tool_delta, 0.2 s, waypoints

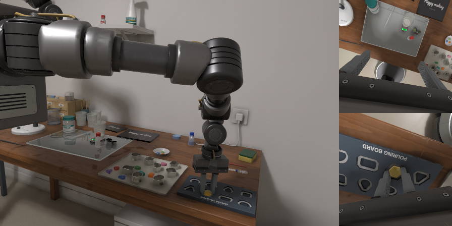R 156 423 709, 0 100 0, -99 0 -12, 24. L -467 48 1026, 7 97 25, 96 0 -28, 110. Base. Camera 1209, 1 22 97, 100 -6 0

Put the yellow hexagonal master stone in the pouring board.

R501500498500500500499 L500500500 B500500500
